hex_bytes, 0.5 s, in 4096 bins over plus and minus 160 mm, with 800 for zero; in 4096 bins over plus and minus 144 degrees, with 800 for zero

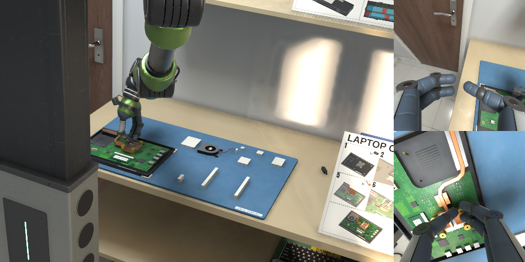R -161 956 1707, 4 100 4, 62 -6 78, 1, tips 0 -10 145, 12 9 146, -12 7 146. L -411 736 1784, 16 68 71, 97 2 -24, 12, tips 0 15 129, 12 -14 130, -12 -14 131. Base. Camera 1854, 3 47 88, 100 -7 0

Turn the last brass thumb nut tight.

81981C8028007D1B56FFF8008008008007F2800800800800800800800800800800E68800800800800800800800800800800800800
